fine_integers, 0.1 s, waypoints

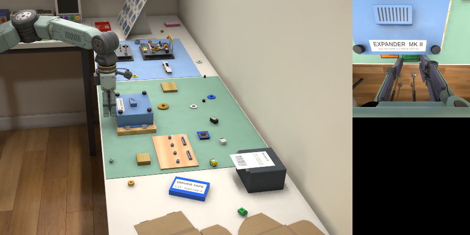R 816 -101 849, 0 0 -100, 0 -100 0, 41. Base. Camera 771 -1515 1578, 18 86 -48, 98 -19 2
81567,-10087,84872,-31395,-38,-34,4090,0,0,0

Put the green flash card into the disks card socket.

81525,-10132,84854,-31435,-55,-5,5108,11,-11,-2
